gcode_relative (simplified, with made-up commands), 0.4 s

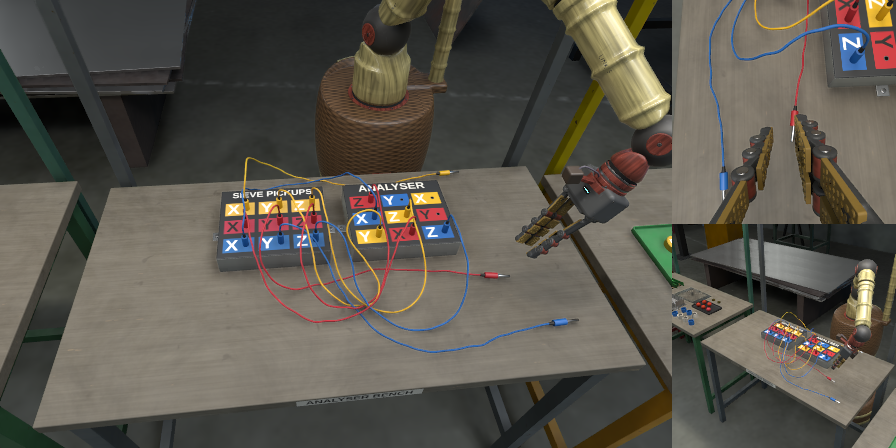R 659 208 141, 0 -43 -90, -100 0 0, 24. Base. Camera 1162 -269 809, -66 10 -75, 11 99 3

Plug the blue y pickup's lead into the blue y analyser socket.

G91 G1 X48.2 Y21.7 Z-7.9 A15.8 B0.2 C-0.2 S23.9
